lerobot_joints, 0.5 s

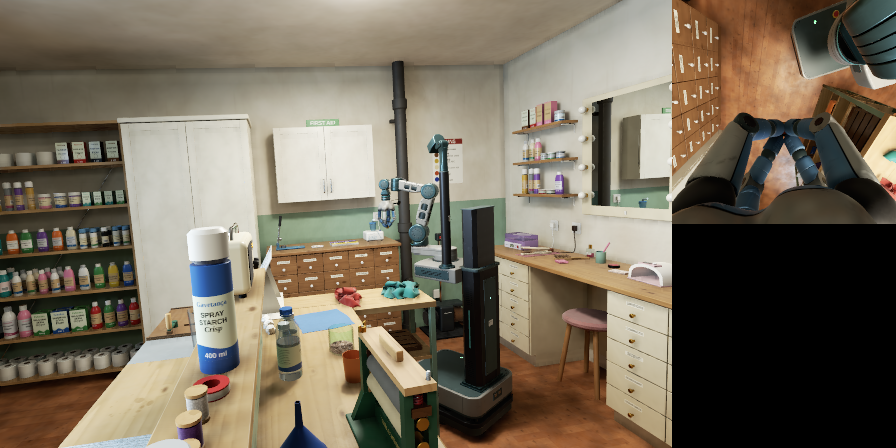R joints -13 -11 -25 110 -2 94 -91, 408 126 287, 0 0 -100, -46 89 0, 6, tips 0 -12 156, 13 0 156, 0 13 157, -14 0 157. Torso joints 587. Base. Camera -1298 1957 564, 77 -63 -10, -64 -77 -6
{"j1.pos": -13.4, "j2.pos": -11.1, "j3.pos": -24.5, "j4.pos": 110.4, "j5.pos": -2.2, "j6.pos": 94.2, "j7.pos": -90.6, "grip.pos": 4, "thumb_x.pos": 0.0, "thumb_y.pos": -12.2, "thumb_z.pos": 156.0, "index_x.pos": 13.2, "index_y.pos": 0.0, "index_z.pos": 156.5, "middle_x.pos": 0.0, "middle_y.pos": 13.2, "middle_z.pos": 156.7, "ring_x.pos": -13.7, "ring_y.pos": 0.0, "ring_z.pos": 156.6, "t1.pos": 586.9, "forward.pos": 0.0, "left.pos": 0.0, "turn_left.pos": 0.0}

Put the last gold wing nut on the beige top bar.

{"j1.pos": -13.4, "j2.pos": -11.0, "j3.pos": -24.5, "j4.pos": 110.3, "j5.pos": -2.5, "j6.pos": 94.3, "j7.pos": -90.4, "grip.pos": 0, "thumb_x.pos": -1.0, "thumb_y.pos": 3.7, "thumb_z.pos": 146.3, "index_x.pos": -2.8, "index_y.pos": 2.0, "index_z.pos": 147.5, "middle_x.pos": -2.0, "middle_y.pos": -8.7, "middle_z.pos": 142.7, "ring_x.pos": 3.3, "ring_y.pos": 2.0, "ring_z.pos": 146.7, "t1.pos": 586.9, "forward.pos": -165.4, "left.pos": 21.4, "turn_left.pos": -15.4}
